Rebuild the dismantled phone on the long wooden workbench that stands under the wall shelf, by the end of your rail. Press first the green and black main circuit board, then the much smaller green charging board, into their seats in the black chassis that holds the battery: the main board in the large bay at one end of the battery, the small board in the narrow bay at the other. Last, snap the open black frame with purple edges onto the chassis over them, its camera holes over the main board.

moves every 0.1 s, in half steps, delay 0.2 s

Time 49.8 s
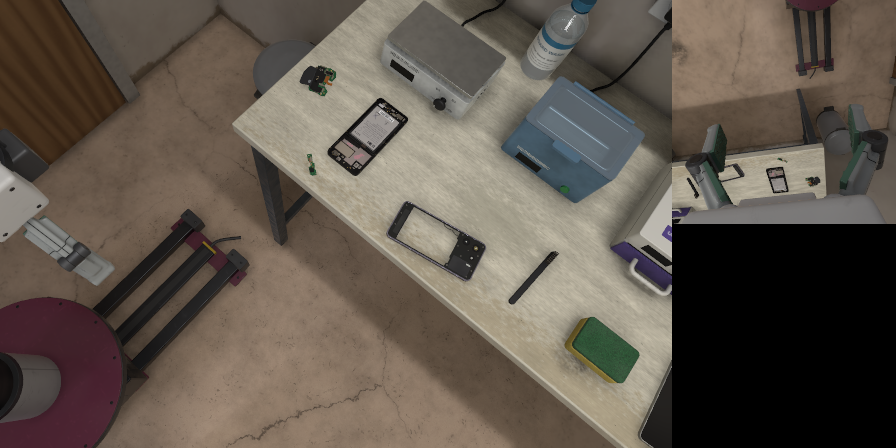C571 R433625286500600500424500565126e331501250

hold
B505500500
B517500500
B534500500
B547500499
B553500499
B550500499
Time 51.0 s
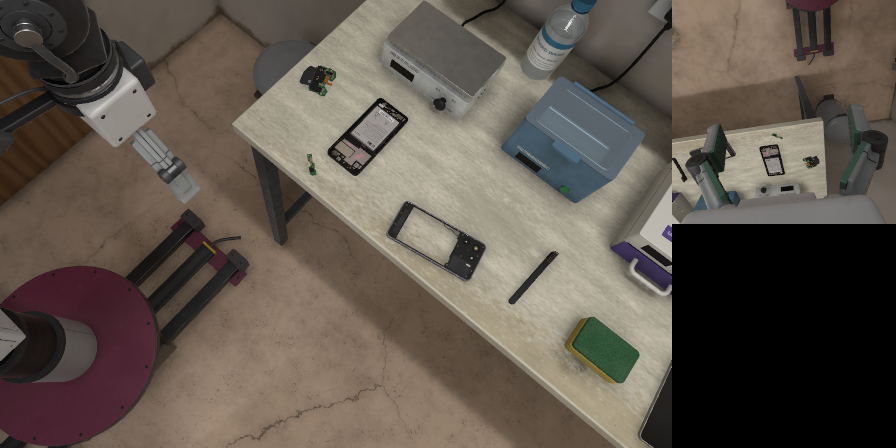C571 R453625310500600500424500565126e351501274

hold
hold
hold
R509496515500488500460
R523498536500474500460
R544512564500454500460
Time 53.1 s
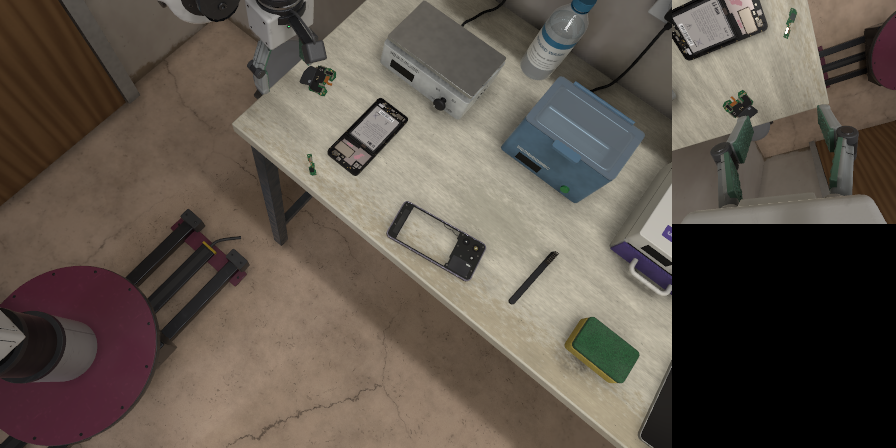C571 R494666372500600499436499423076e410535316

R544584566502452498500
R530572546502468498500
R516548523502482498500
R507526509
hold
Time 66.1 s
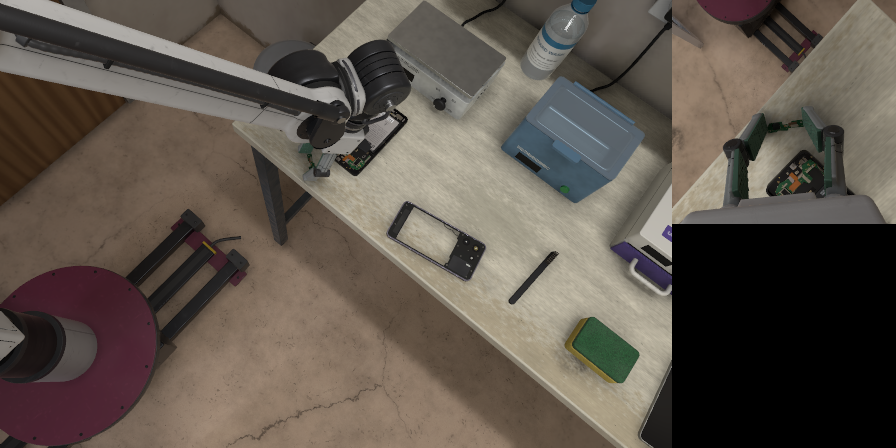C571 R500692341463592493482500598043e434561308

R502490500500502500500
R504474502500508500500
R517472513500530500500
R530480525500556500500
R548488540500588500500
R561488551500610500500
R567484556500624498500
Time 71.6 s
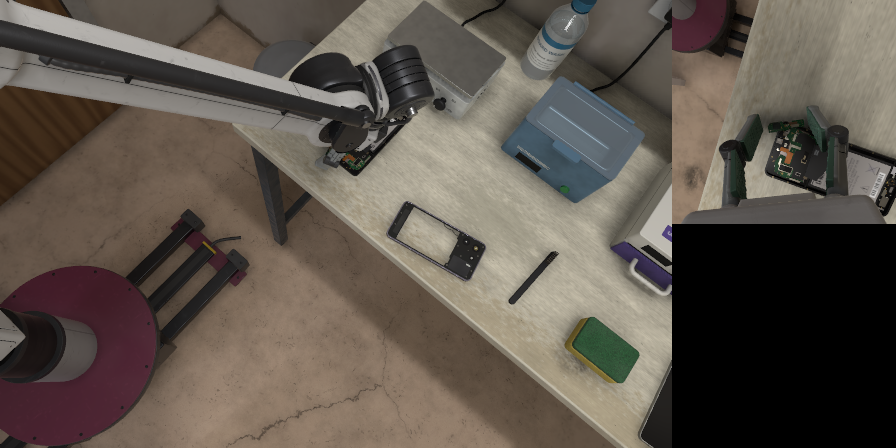C571 R508691348464593508522500597055e436564306

hold
hold
hold
R500500500500500500493
R500500500500500500504
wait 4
R500490500500502500500
R504480504500508500500
R515476513502528500500
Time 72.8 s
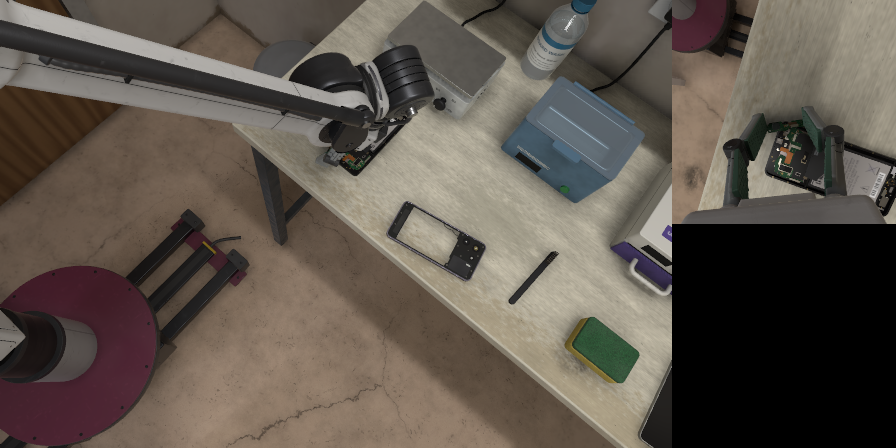C571 R508691348464593508522500597044e436564306

R528480524502554500500
R545484536502586500500
R556486545500608500500
R565486551502622500500
R569488552502628500500
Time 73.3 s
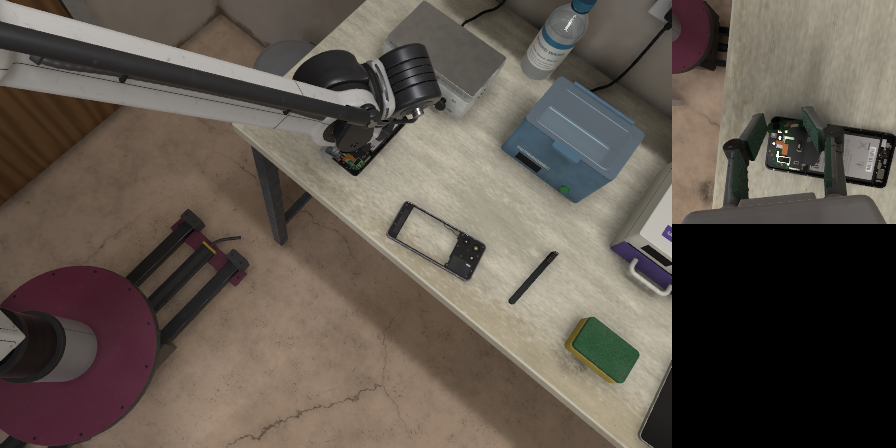C571 R513687352468593520553500585044e436562304

R571490550502630498500
R571494550502630498500
R571498550502630498500
R570500548502628498500
R564504543502618498500
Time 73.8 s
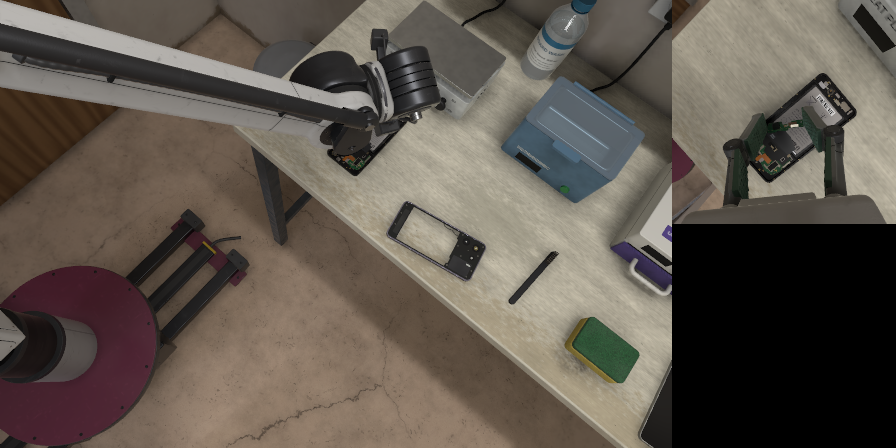C571 R527685362495593537599501513044e434559305

R557506537502604498500
R543514528500580498500
R530518520500554498500
R515516511500530498500
hold
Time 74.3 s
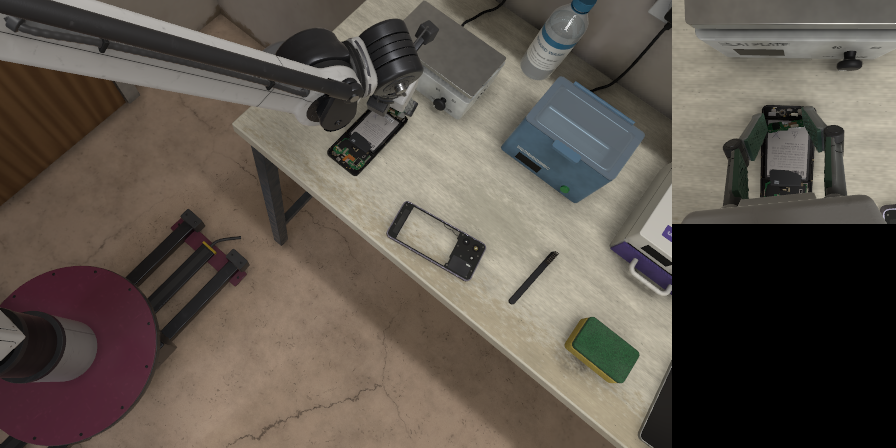C571 R539687370521593531582501443044e433560310

hold
hold
hold
R502506498
R504512498498502500500
R504516500
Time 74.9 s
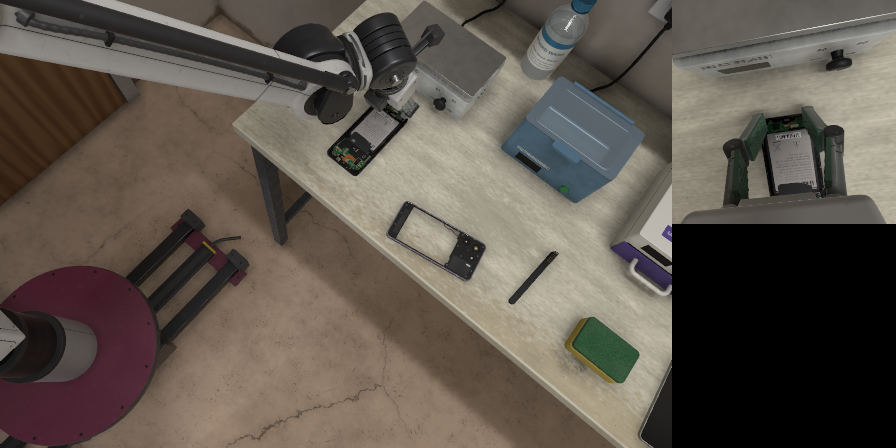C571 R540689371524593529576500435044e433561311

R502514500
hold
R500504500
R500502500
hold
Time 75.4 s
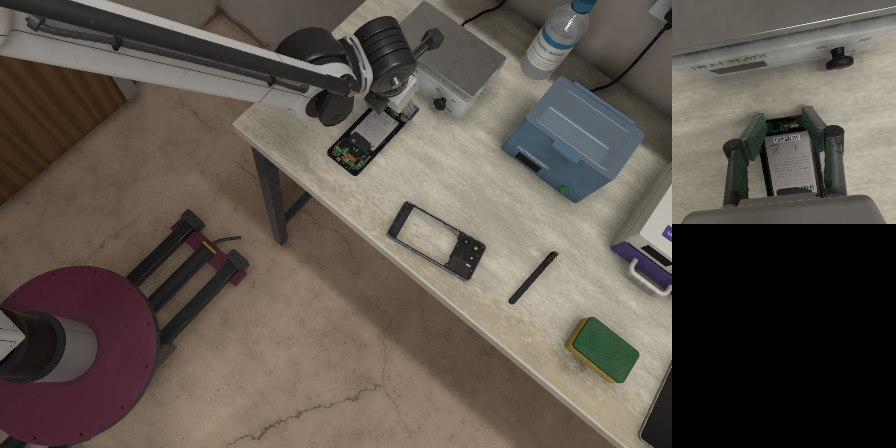C571 R540691371525593528576500435044e434563312

hold
R500500500500500502510
R500500500500500502503
hold
R500494500
R500488500
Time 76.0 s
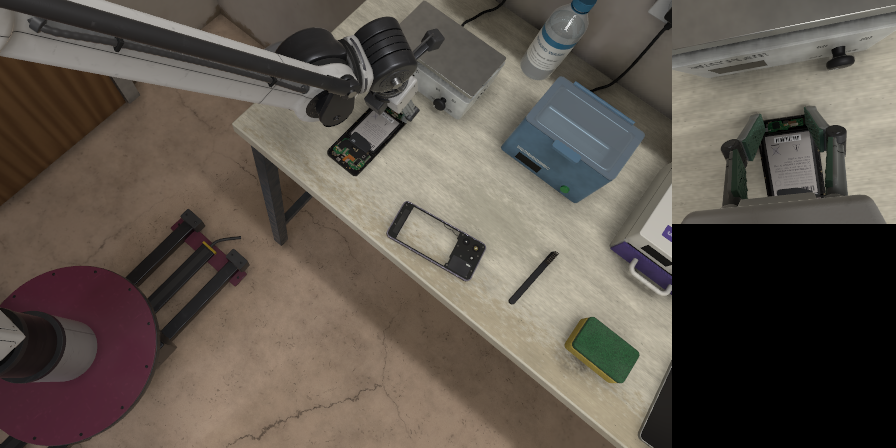C571 R540691371524593528576500435047e434563312

R500488500
hold
hold
hold
R500500498500500498483
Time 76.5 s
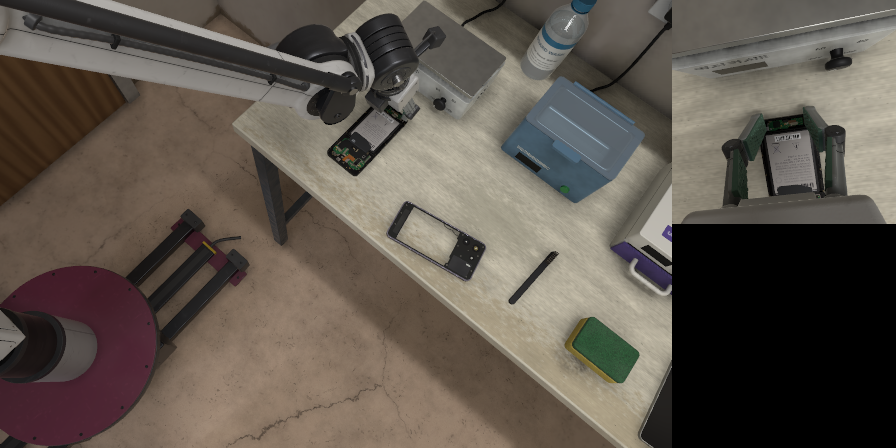C571 R540690371524593528576500435047e433562311

R500502498
R500506498
R500508500
R500512500
R500516500
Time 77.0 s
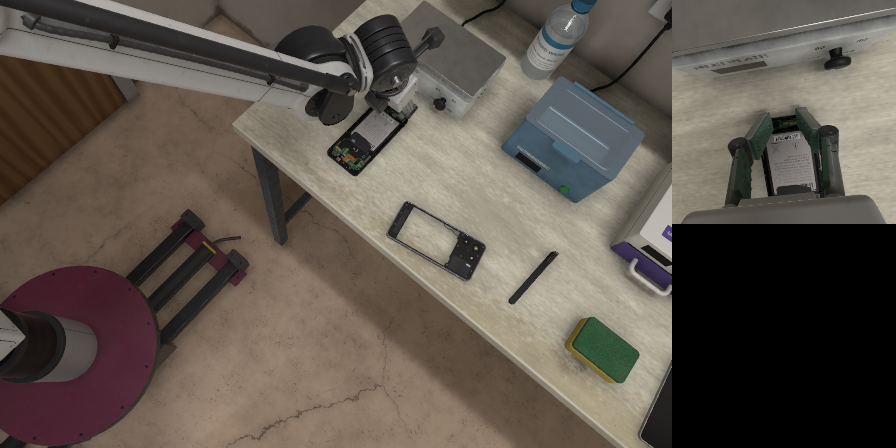C571 R540690370525593528576500435030e433562311

R500518500
R500520500
R500520500
R500518500500500502500
hold
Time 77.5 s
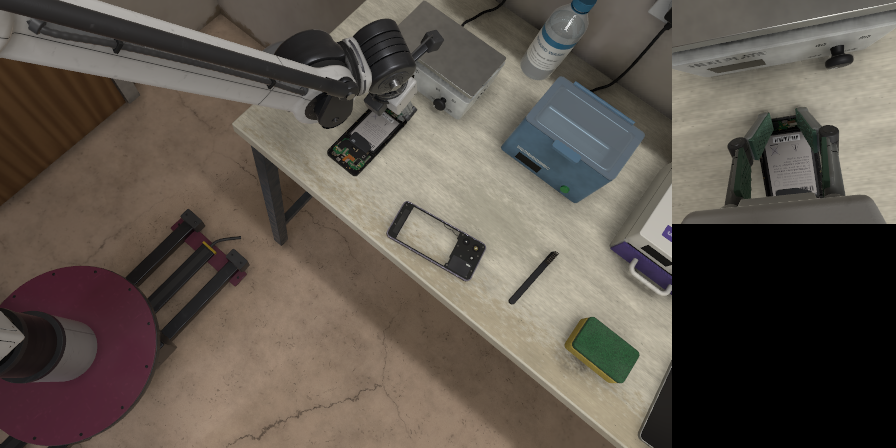C571 R540691370525593528576499435031e434563312

hold
hold
R500498500500498502505
R501478494498494502500
R509464469496474504500
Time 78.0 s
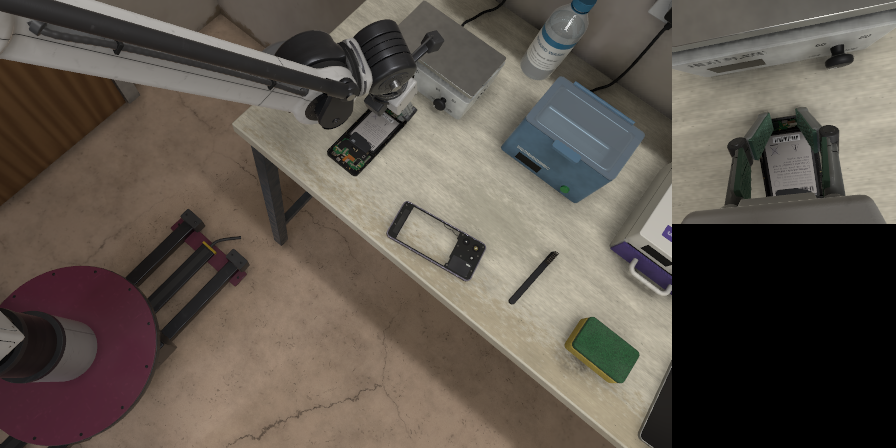C571 R540691370524593529576500435035e434563312

R517454440490452505500
R526452407487426507500
R532452383483408508500
R535452369479396508500
R536456360476392504500
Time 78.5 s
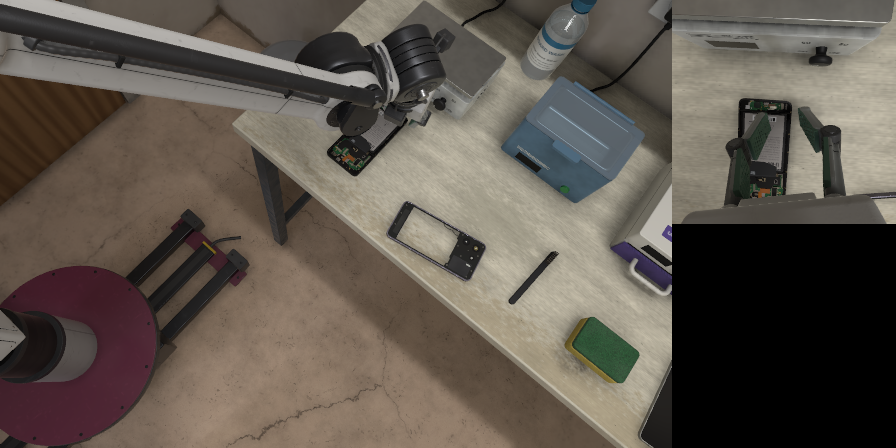C571 R544683358511595528594499465036e436562304

R534462359476390500500
R534468357478390496500
R533474353477390494500
R537478352477392490500
R540488358481400488500
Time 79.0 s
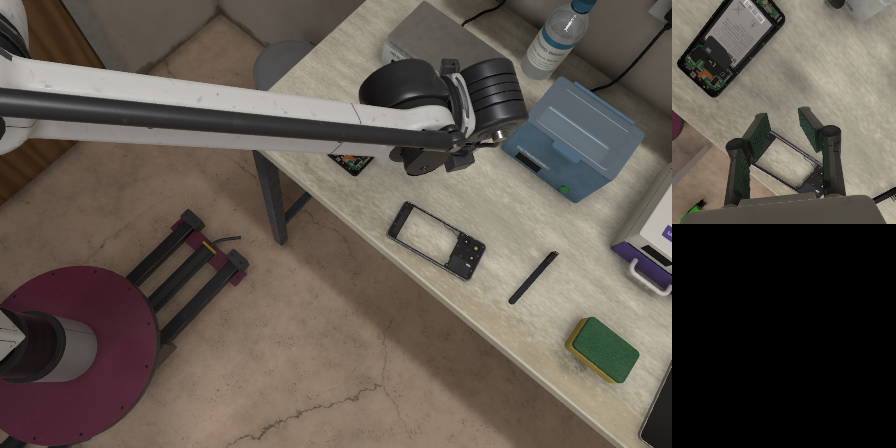C571 R551675329495599513591499540036e441566294

R539498372485412487500
R534514403489432489500
R524528434491454493500
R513526467495474494500
R507516485
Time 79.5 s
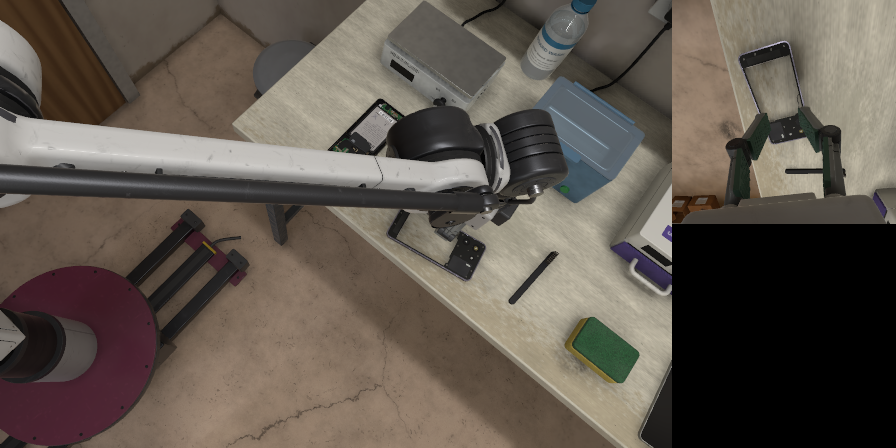C571 R559676305499600501554500584036e443568286

hold
hold
hold
hold
R498522502498502500540
R498544502498502500540
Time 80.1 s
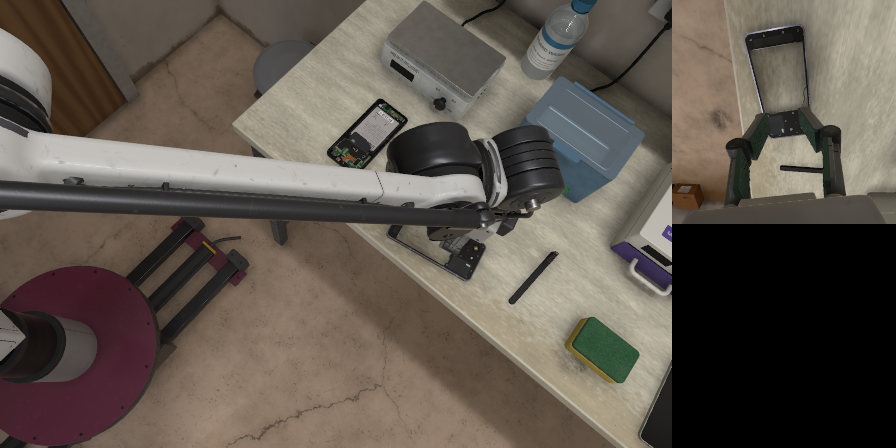C571 R559678303500600500550500587036e444568286

R498558504500502500540
R500558502500502500540
R500550500500502500531
R500542500
R500534500
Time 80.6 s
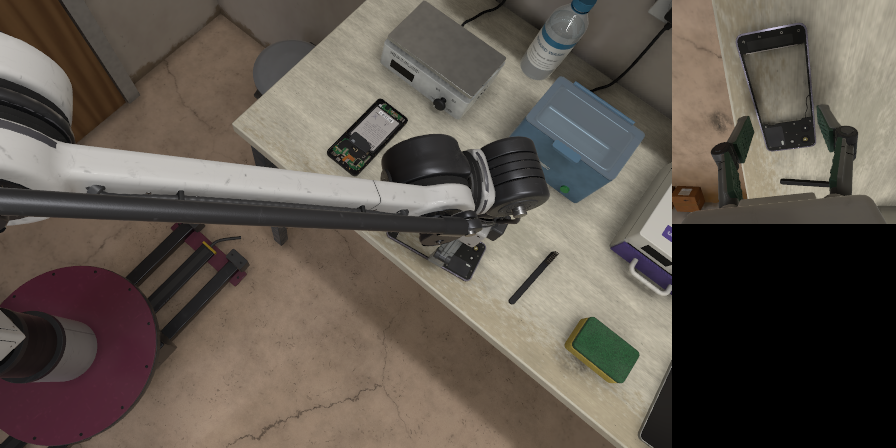C571 R559687304500600500551500586090e446574286

R500526500
R500520500
R500516500
R500510500
hold
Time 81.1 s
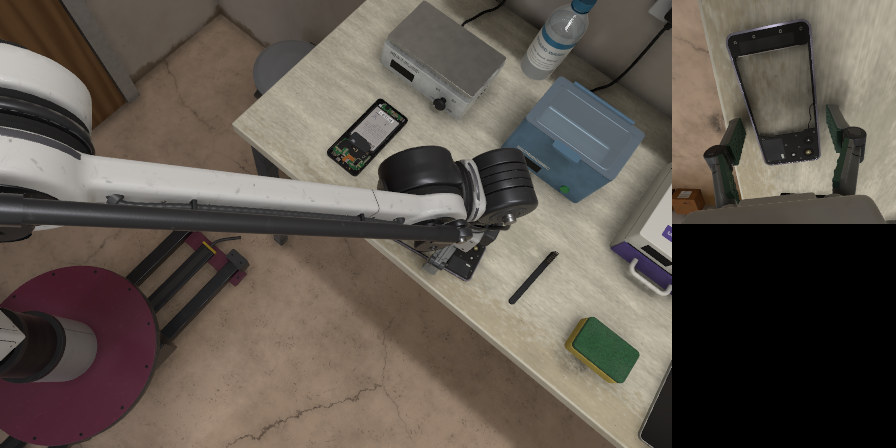C571 R559693304500600500551500586092e447577287

hold
hold
R500500500500500500472
hold
hold
hold
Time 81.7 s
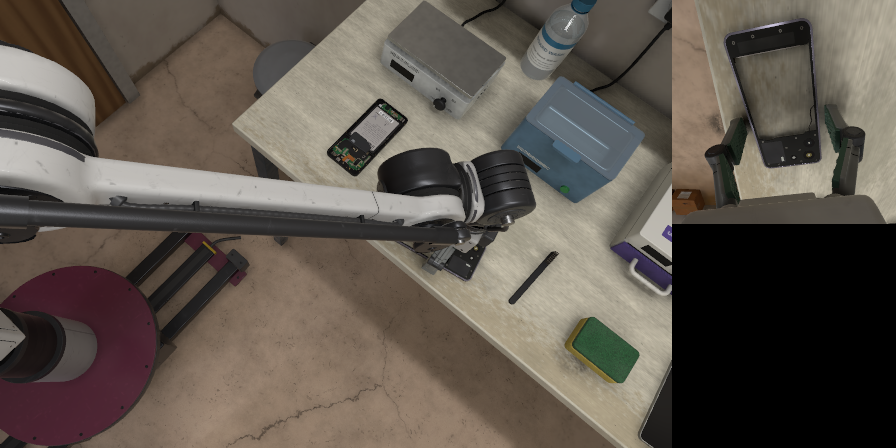C571 R559694304500600500551500586079e447578287

hold
hold
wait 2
R498486502
R495472508500506500500
R480470530500530500500
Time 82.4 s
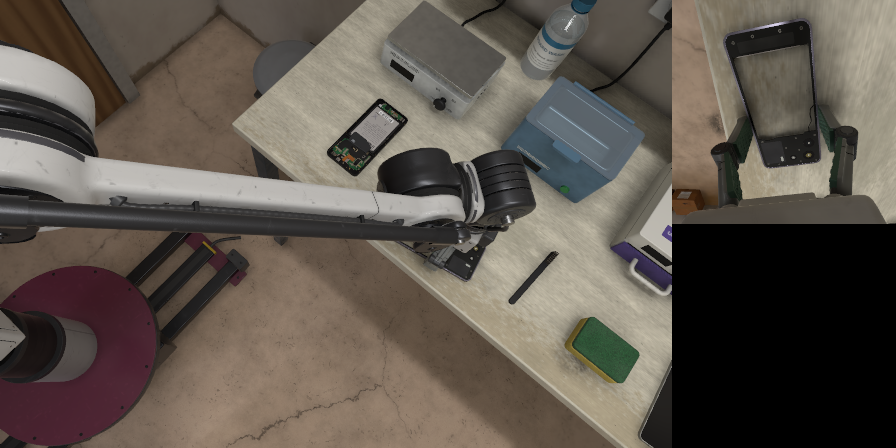C571 R559693304500600500551500586075e447577287

R463476557500558500500
R442484591500590500500
R426484615500612500500
R417484628500626502500
R413486632500632502500
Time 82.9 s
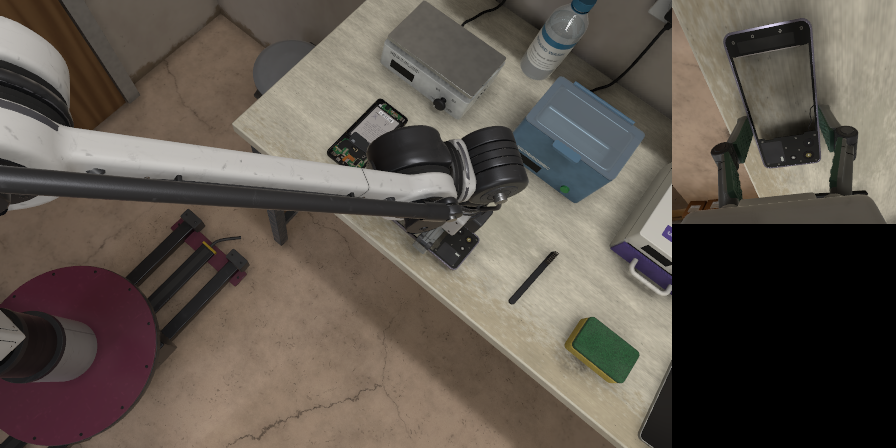C571 R553689314500600500577500563075e443569293

R411492632500634502500
R413496630500632500500
R420502621500622500500
R429506607500608500500
R447514581500582500500
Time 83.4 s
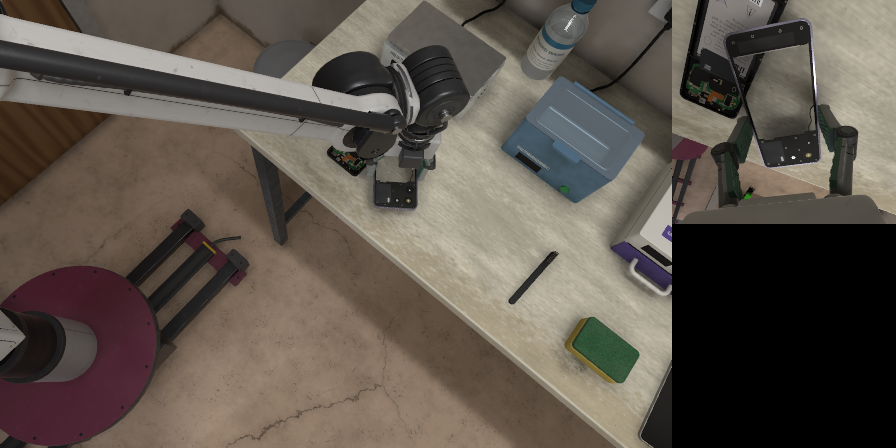C571 R533687342500600499595500469075e435560305

R465520555500556500500
R480518528
hold
R498504504502504500500
hold
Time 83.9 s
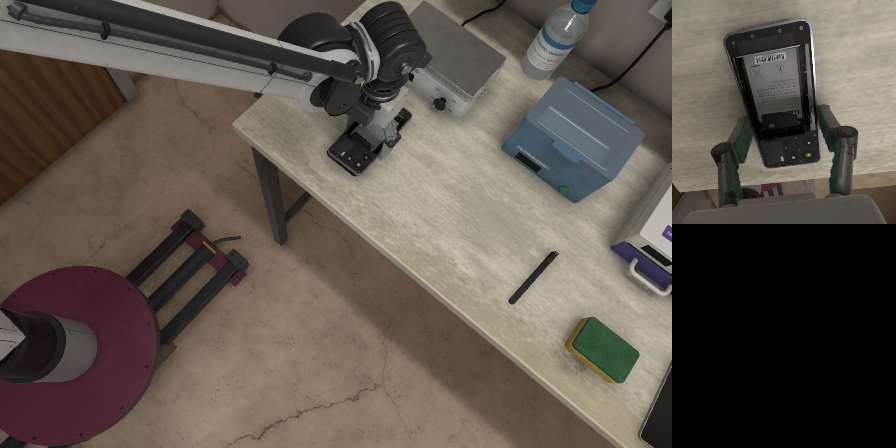C571 R526690354500600499576500435075e432560311

hold
hold
R498506500
R498512500
R498514500
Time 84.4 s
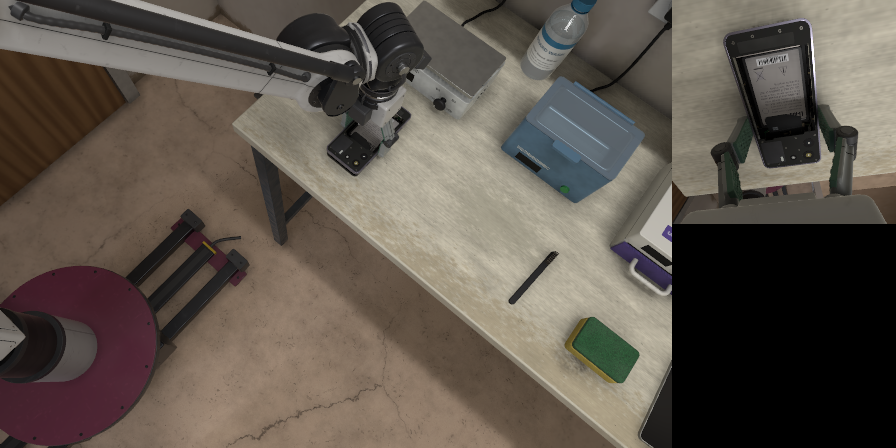C571 R526690354500600500575500434075e432560311

R500514500
R500516500
R500518500
R500520500
R500522500500502500500
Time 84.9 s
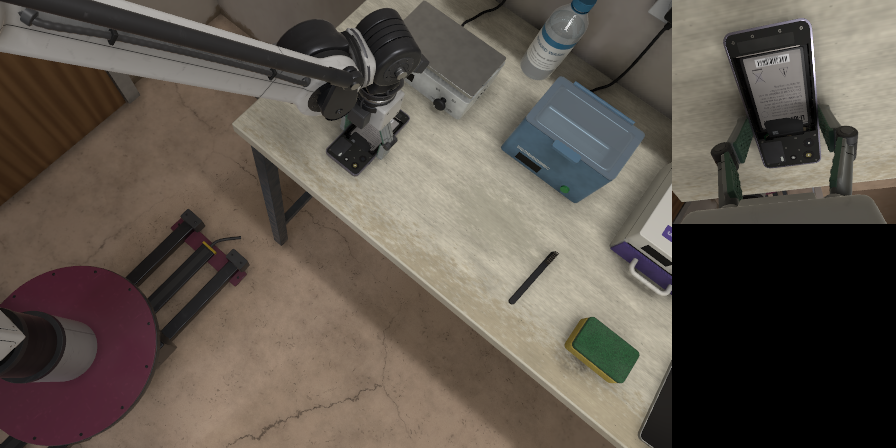C571 R526693354500600500575500434075e433562312

R500528500
R500534500
R500534500
hold
hold
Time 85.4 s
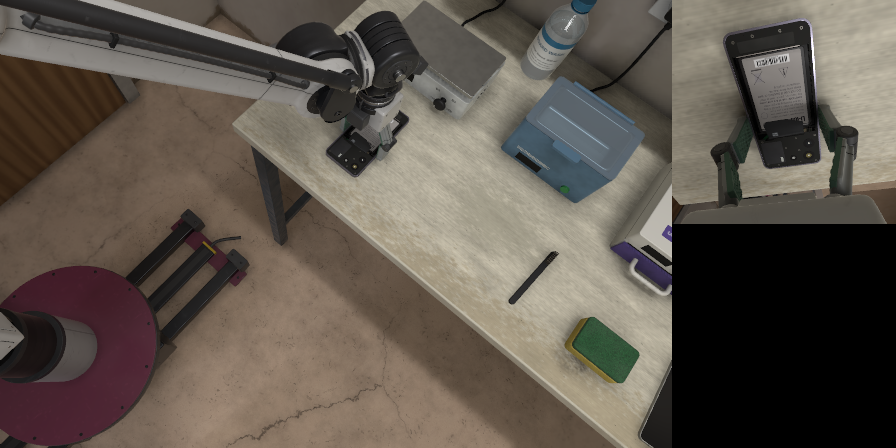C571 R525694354500600500575500434076e433563312

R500514500
R500500500
R500492500
R500486500
R500486500500500502500
hold
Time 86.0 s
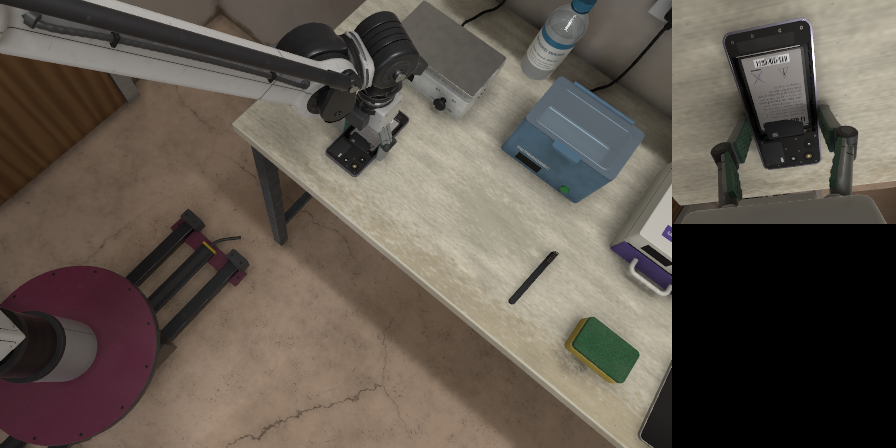C571 R525694354500600500575500434075e433562312

hold
hold
R500504500
R500510500
R500510500
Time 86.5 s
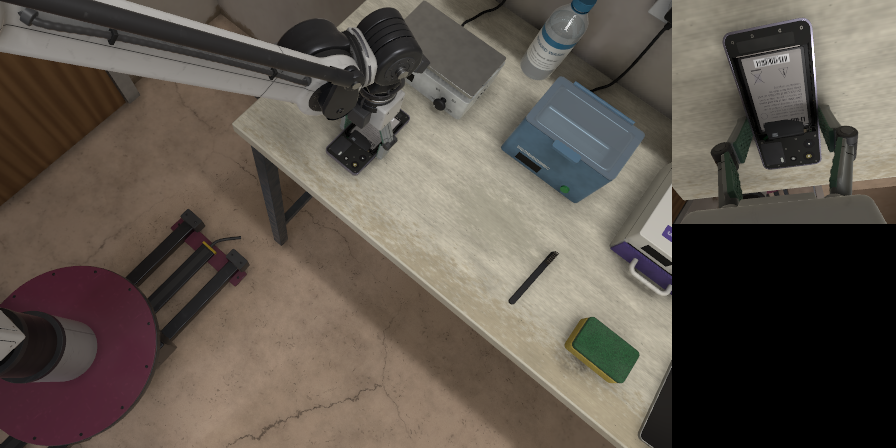C571 R525692354499600500575501434075e433561311

hold
hold
R500500500
hold
hold
R500500500500500500518
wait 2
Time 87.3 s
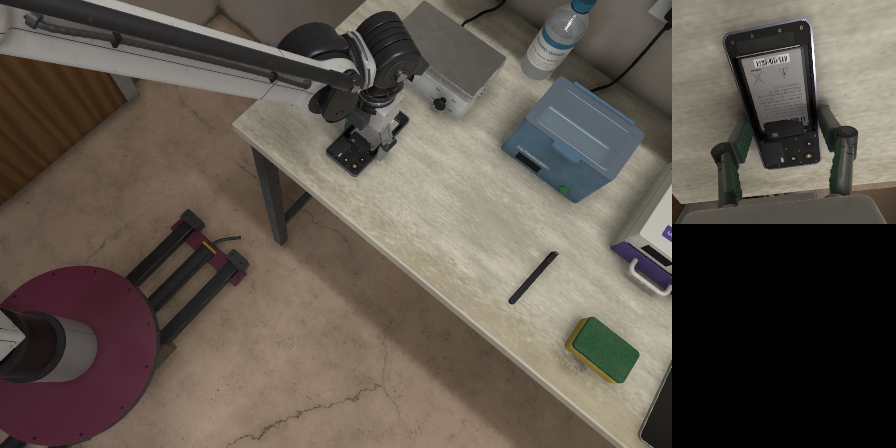C571 R525694354499600500575501434075e433562312

hold
hold
hold
R500492500
R500480500
R498456498
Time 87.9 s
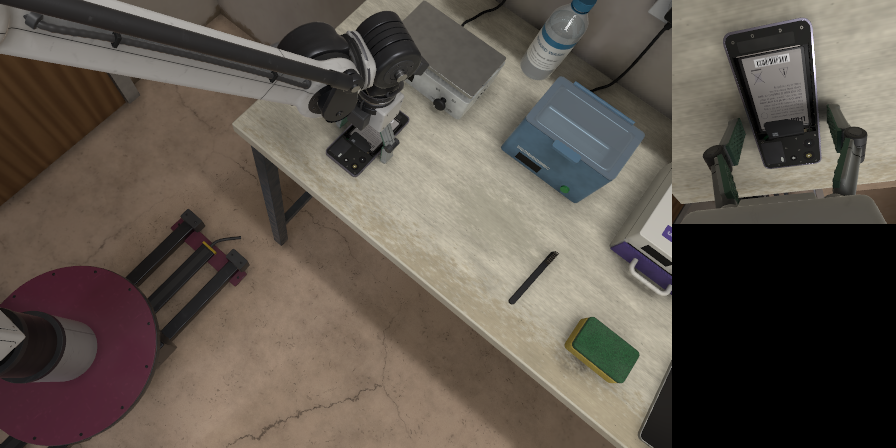C571 R525693354499600500575501434094e433562312

R496426496
R485402493
R471390486
R456398480
R446416475
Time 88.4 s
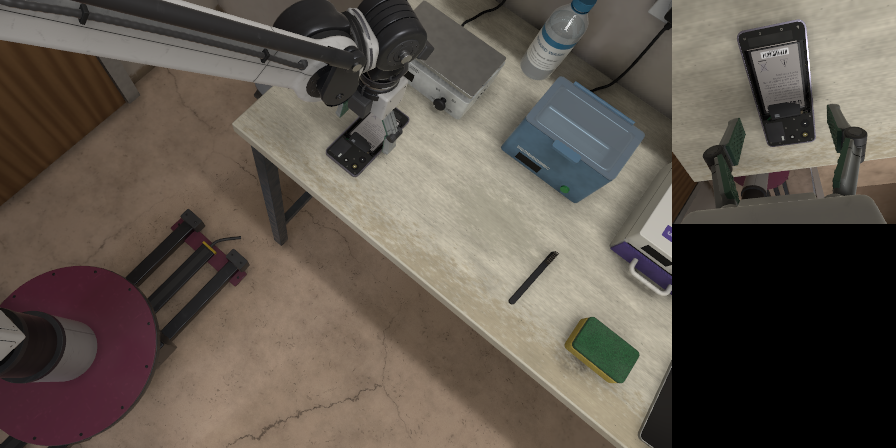C571 R524679353499600500575501434094e428552309

R450442478
R467468485
hold
hold
hold
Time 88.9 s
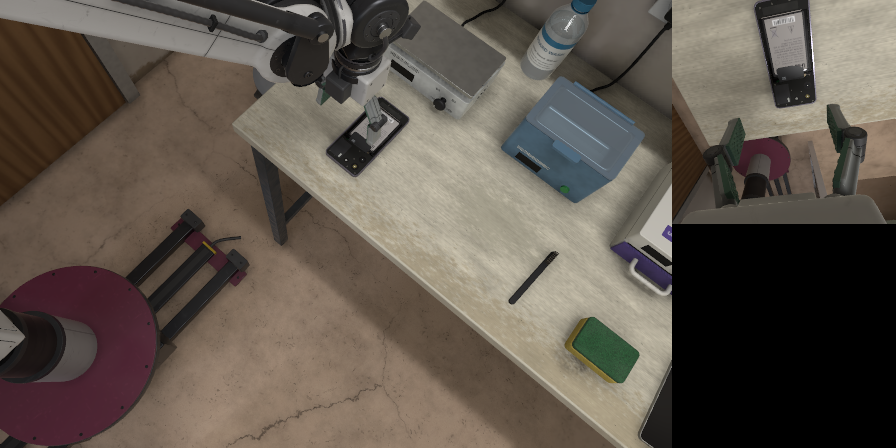C571 R515667349500600500575500434094e420540305

hold
hold
hold
hold
hold
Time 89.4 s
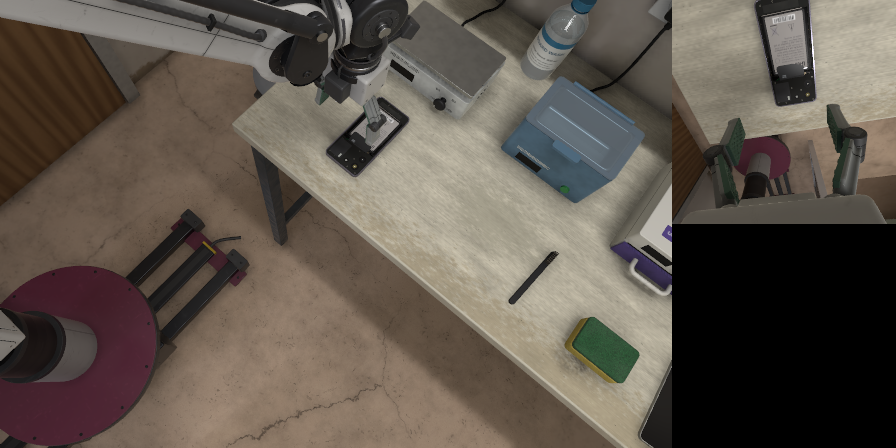C571 R515667349499600500575501434094e420540305

hold
hold
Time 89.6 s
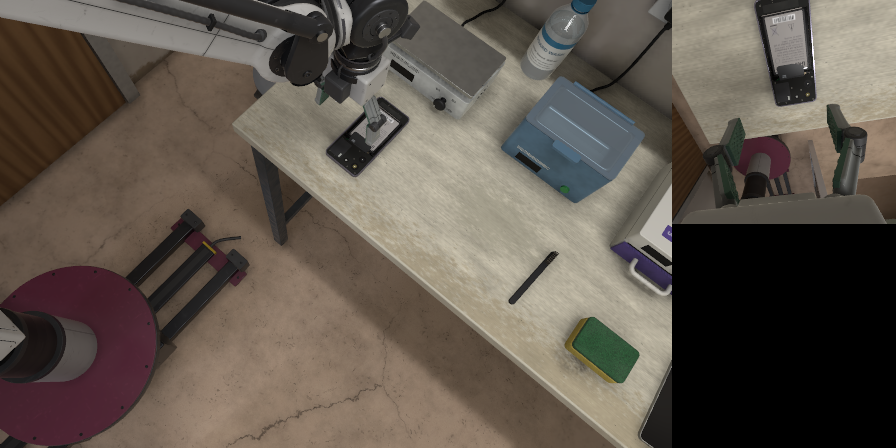C571 R515667349499600500575501434094e420540305

hold
hold
hold
hold
hold
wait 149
done
